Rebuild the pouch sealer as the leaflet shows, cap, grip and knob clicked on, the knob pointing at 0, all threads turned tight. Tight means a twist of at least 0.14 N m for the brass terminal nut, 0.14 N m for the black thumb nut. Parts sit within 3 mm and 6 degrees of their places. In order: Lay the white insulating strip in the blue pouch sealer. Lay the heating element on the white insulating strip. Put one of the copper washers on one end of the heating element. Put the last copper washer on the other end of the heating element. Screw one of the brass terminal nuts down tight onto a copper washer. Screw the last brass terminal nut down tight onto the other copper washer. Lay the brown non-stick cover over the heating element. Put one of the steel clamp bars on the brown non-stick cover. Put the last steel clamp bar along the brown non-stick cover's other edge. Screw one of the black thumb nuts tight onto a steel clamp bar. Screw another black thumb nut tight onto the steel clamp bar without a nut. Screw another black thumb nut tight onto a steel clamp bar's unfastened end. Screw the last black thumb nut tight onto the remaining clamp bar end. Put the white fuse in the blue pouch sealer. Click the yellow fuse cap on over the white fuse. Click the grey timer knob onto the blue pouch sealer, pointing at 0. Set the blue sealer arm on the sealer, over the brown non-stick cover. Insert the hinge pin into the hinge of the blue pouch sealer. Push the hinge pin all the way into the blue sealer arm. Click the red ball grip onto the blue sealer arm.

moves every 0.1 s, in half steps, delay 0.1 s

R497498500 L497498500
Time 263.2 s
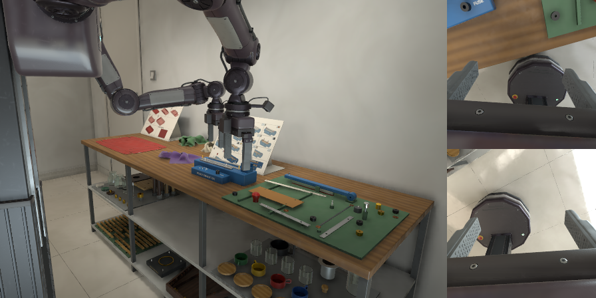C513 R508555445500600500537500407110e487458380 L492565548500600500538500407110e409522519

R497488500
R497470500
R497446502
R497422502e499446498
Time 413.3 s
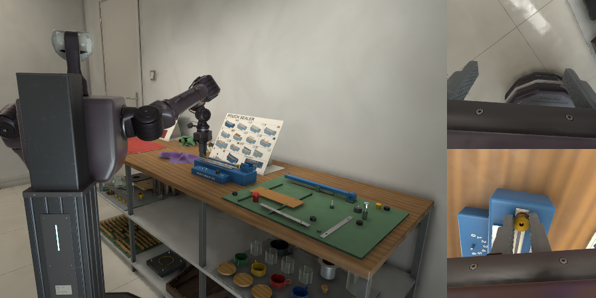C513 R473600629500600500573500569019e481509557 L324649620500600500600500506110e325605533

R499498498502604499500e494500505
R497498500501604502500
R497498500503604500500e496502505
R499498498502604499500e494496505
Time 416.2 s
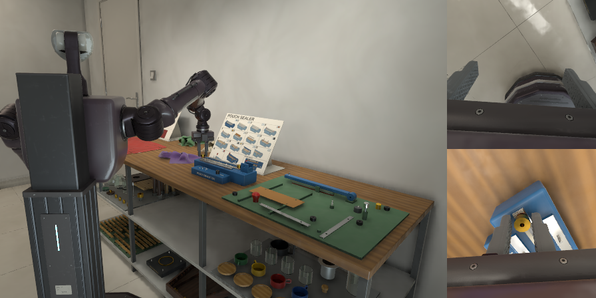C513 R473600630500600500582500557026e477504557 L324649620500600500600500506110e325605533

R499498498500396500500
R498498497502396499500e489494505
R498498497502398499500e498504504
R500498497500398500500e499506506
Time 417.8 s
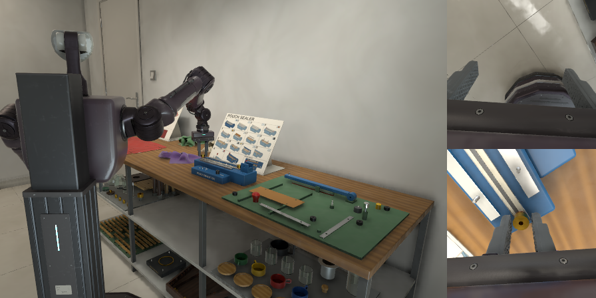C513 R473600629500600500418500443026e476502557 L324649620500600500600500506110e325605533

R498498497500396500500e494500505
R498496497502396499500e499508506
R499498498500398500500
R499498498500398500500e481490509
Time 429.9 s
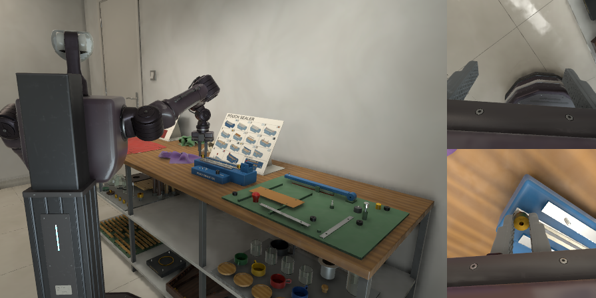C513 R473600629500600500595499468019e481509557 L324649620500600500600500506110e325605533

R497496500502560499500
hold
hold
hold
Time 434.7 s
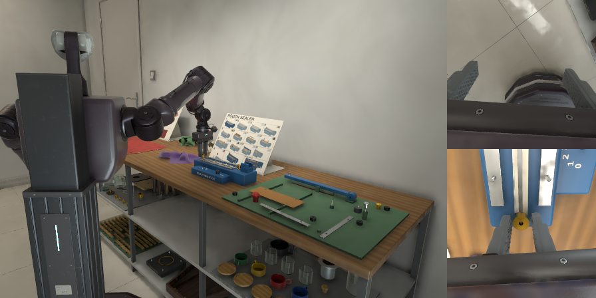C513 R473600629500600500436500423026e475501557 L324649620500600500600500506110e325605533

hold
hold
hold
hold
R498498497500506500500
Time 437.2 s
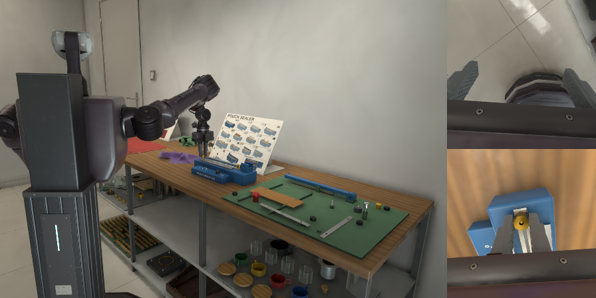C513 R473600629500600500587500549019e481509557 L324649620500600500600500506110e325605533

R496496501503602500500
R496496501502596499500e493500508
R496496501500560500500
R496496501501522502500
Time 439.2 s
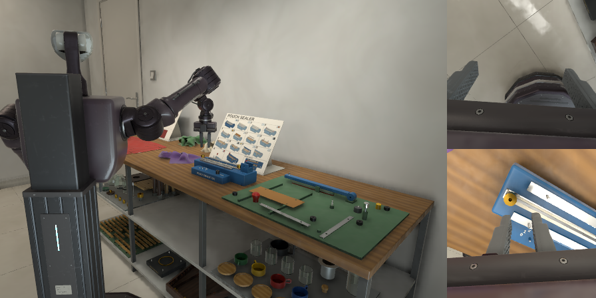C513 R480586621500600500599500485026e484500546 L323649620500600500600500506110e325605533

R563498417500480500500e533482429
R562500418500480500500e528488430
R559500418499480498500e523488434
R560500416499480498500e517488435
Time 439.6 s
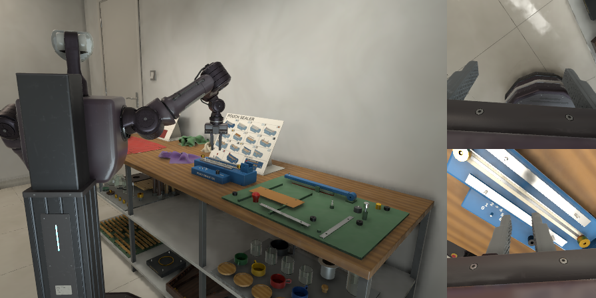C513 R494586603500600501600500500026e492497529 L324649620500600500600500506110e325605533

R562500418499480498500e517496435
R562502418500480500500e517504435
R563502417500480500500
R562502415499480498500
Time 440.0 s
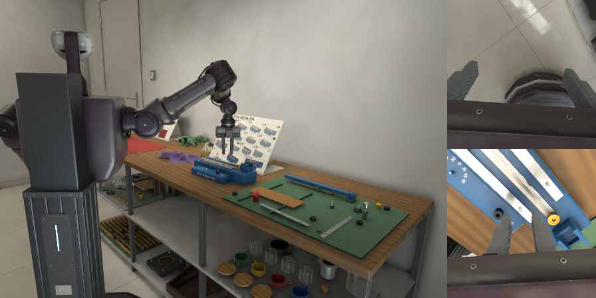C513 R508587586500600501599500516026e496498513 L324649620500600500600500506110e325605533

R560500416499480498500
R560500416499482498500
R560500416499482498500
R562500418499480498500
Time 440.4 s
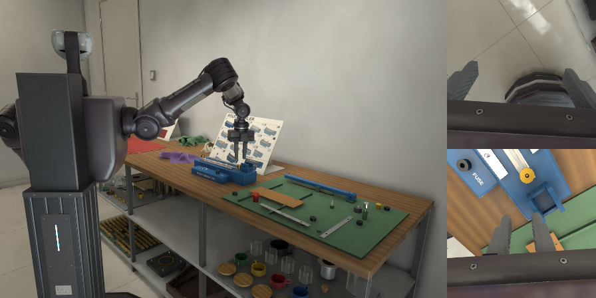C513 R522588568500600501595500530026e495496500 L323649620500600500600500506110e325605534

R562500418499480498500
R562500418499480498500
R562500418500480500500
R562500418500480500500
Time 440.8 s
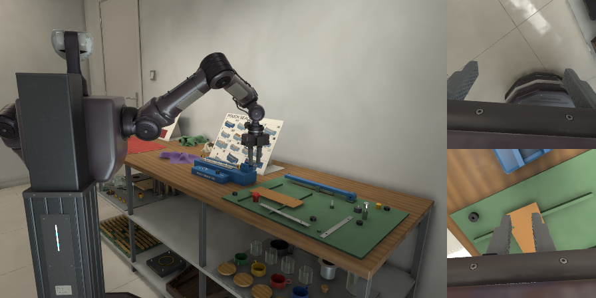C513 R537588551500600501590500545026e492493493 L324649620500600500600500506110e325605534

R560502416499480498500
R560502419499480498500
R562500418500480500500
R562500418500482500500
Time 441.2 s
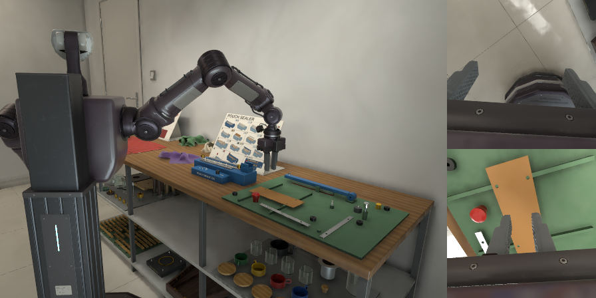C513 R551589533500600500582500558026e491492491 L324649620500600500600500506110e325605534

R558502420499482498500
R551508431499482498500
R542514442499486498500
R524520465500492500500
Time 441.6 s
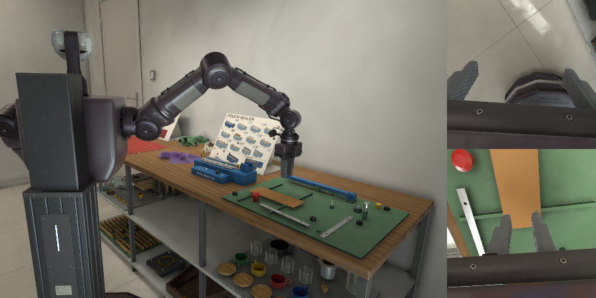C513 R563591518500600500574500568026e493494492 L324649620500600500600500506110e325605534

R509524486
R500514497
hold
R498498497500500497500
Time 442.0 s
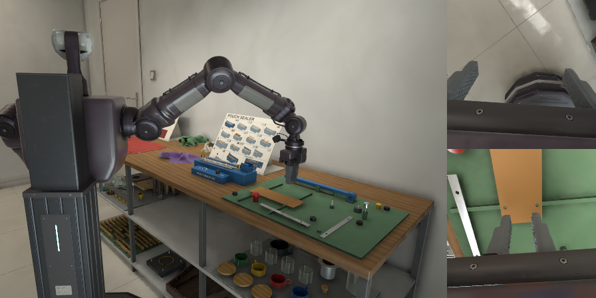C513 R564594517500600500573500569026e494496492 L324649620500600500600500506110e325605534

R498498497
hold
R497498500500500500540
R494506505500500500540
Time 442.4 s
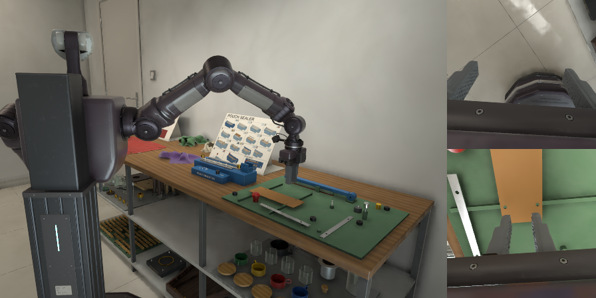C513 R564595517501600500573500569026e494496492 L324649620500600500600500506110e325605534

R487514509500500500540
R485516513500500500540
R485518513500500500540
R484518512500500500540
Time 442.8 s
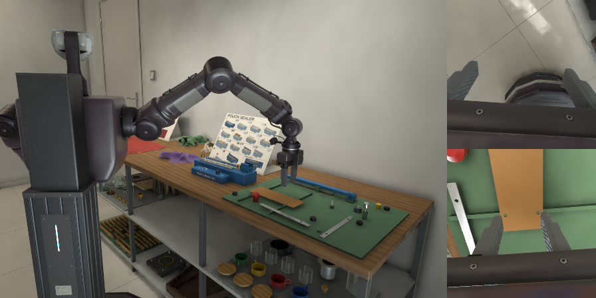C513 R561598520500600500573500569063e494497491 L323649620500600500600500506110e325605534

R484518512500500500531
R482516513
R485518513
R485518513
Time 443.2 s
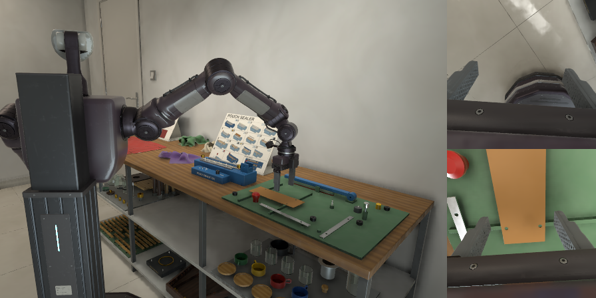C513 R558603523500600500573500569094e495498491 L323649620500600500600500506110e325605534

R487520512
R487522509
R489524505
R494524502
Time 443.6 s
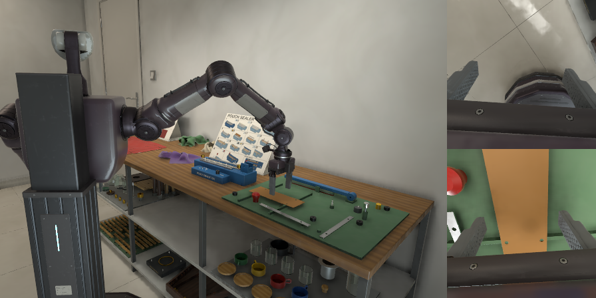C513 R556608525500600500573500569094e496500491 L324649620500600500600500506110e325605534

R497524500
R499524498
R499520498
R499512498
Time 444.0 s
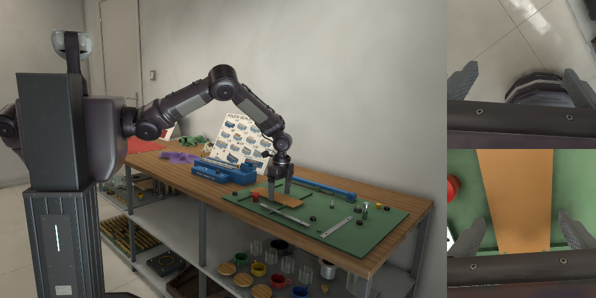C513 R556614525500600500573500569094e498503491 L324649620500600500600500506110e325605534

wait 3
R498498497500500500494
hold
R499498498
hold
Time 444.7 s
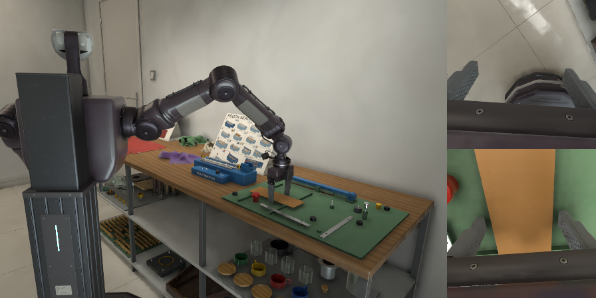C513 R556614525500600500573500569094e498503491 L324649620500600500600500506110e325605534

R499496498500500500494
R499498498500500500494
R499498498500500500494
R498498497500500500494
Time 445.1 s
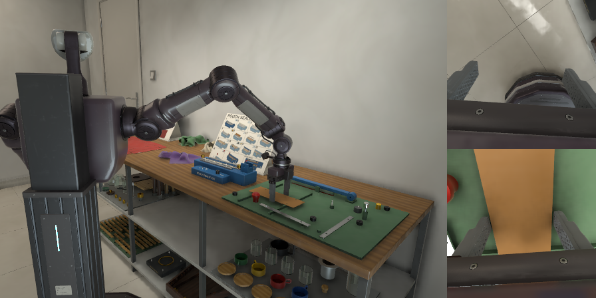C513 R556614525500600500573500569080e498503492 L324649620500600500600500506110e325605534

R498498497500500500494
hold
R497498500502500499494
R497498500502500499494
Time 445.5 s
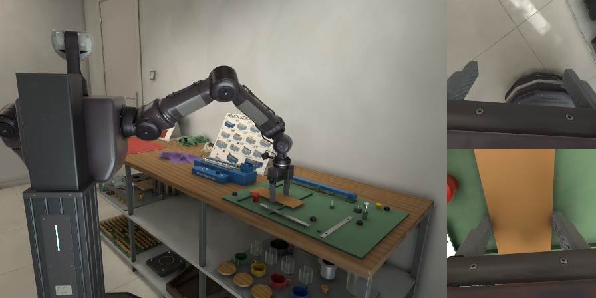C513 R556614525500600500573500569077e498503491 L324649620500600500600500506110e325605534

R499498498
hold
hold
hold
R499480498
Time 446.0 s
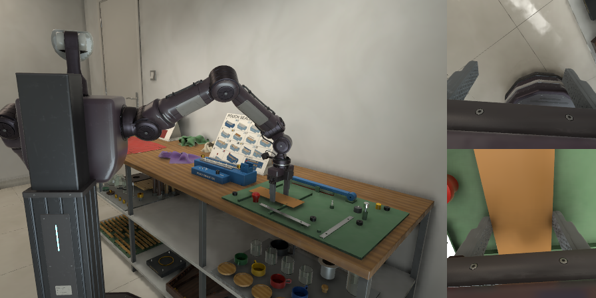C513 R556614525500600500573500569077e498503491 L324649620500600500600500506110e325605534

R497458500
R494438502
R489426508
R479420525
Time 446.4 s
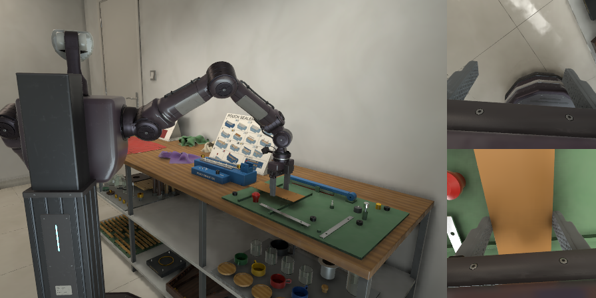C513 R555604526501600500573499569077e494497490 L324649620500600500600500506110e325605534

R467422546
R454436563
R445454574
R440466581501498502500
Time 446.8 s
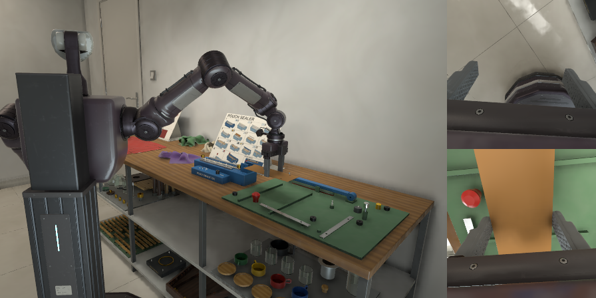C513 R547589537501600500573499569077e490491492 L323649620500600500600500506110e325605534

R440472584
R440476584500498500500
R440482584
R438490585501498502500
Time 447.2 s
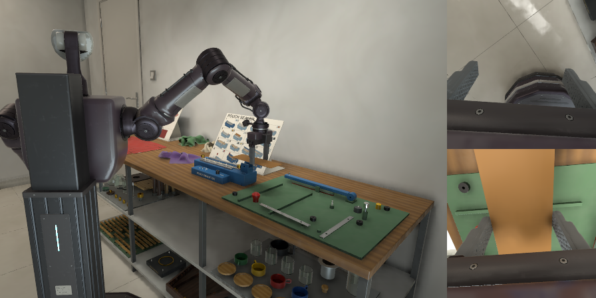C513 R534584556501600500572500570077e491490497 L324649620500600500600500506110e325605534

R436496586
R438502585e510508557
R438506585500498500500
R438514585
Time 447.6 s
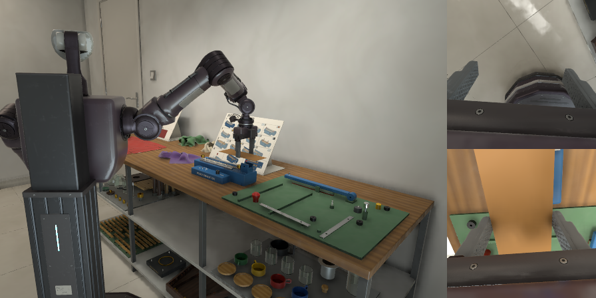C513 R520584575500600500571500570077e492492509 L324649620500600500600500506110e325605534

R440518584
R441522582
R442522580503498500500
R446526572
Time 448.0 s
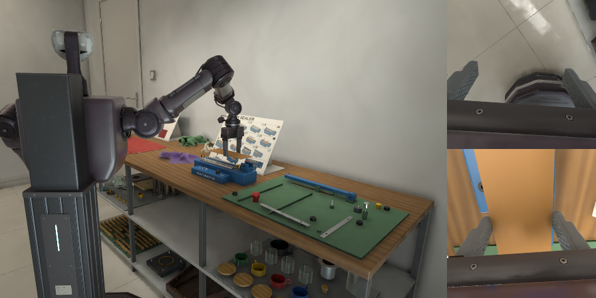C513 R507588593500600499571500571077e492495524 L324649620500600500600500506110e325605533

R455528557
R473528534
R489526513
R498514501
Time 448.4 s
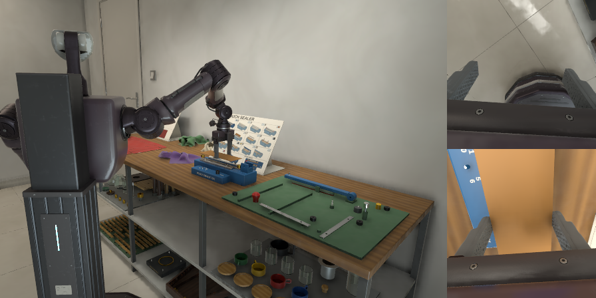C513 R499595604500600500570500571077e491498533 L323649620500600500600500506110e325605533

hold
hold
hold
R498498497498498501500
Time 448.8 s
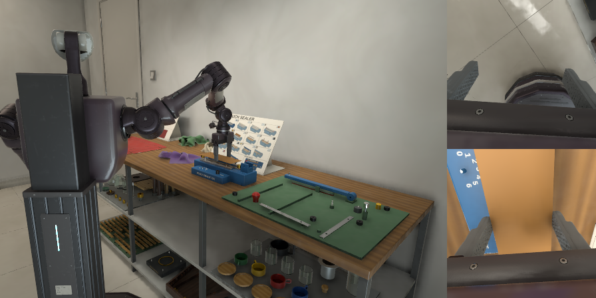C513 R499596604500600500570500571077e491498533 L324649620500600500600500506110e325605533

R499500496
R499506496
R498510497
R498512497
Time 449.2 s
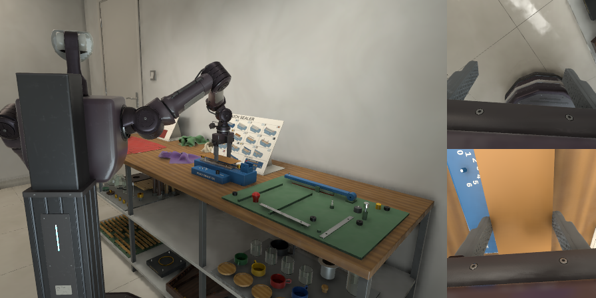C513 R499598604499600499570501572077e491499534 L324649620500600500600500506110e325605533

R499512498499500498500
R499516498
R499516498
hold
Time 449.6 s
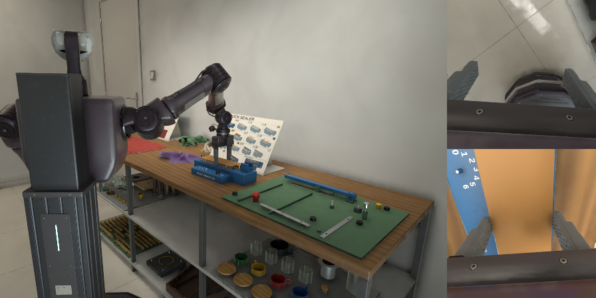C513 R499601604500600499570501572077e491500535 L323649620500600500600500506110e325605533

hold
R498502497500500500510
R498502497500500500509
hold
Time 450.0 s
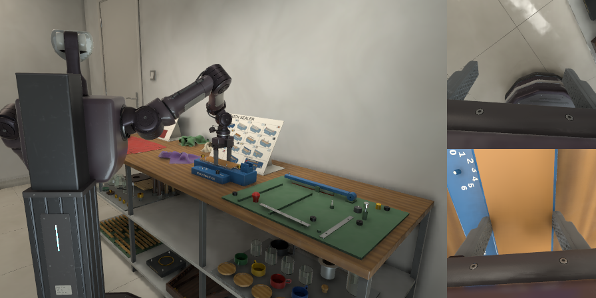C513 R499602604499600499570502572077e491500535 L324649620500600500600500506110e325605533

hold
hold
hold
R498492497
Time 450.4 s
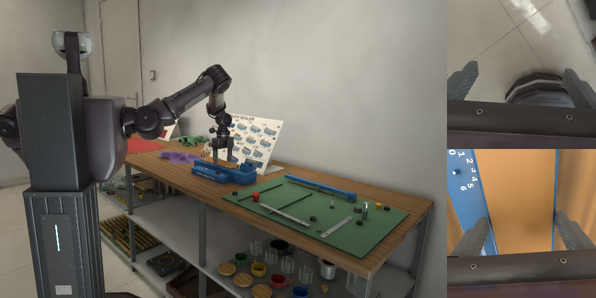C513 R499602604499600499570501572086e491501535 L323649620500600500600500506110e325605533

R498478497
R499460498
R502440493e486472491
R505430484e485468479
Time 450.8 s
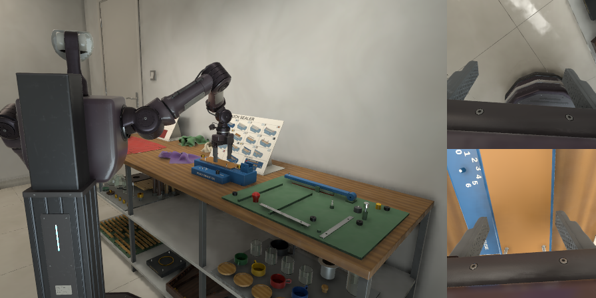C513 R499595604499600499570501572086e490497533 L324649620500600500600500506110e325605533

R517432458e495472459
R529444434500502500500e505480439
R539470415e514490428
R543496407500502500500e517502425
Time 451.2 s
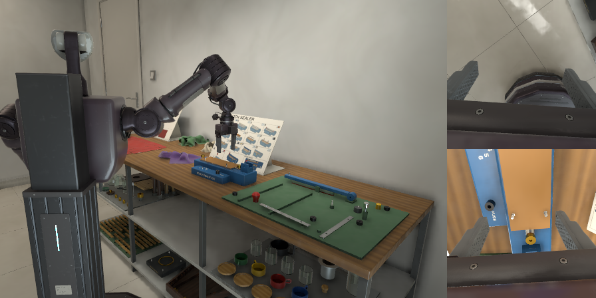C513 R506583591499600500570501571086e492492519 L324649620500600500600500506110e325605533

R544510404e514506428
R542512405499502498500e504502430
R542512405e497498435
R544512404499504498500e491496440
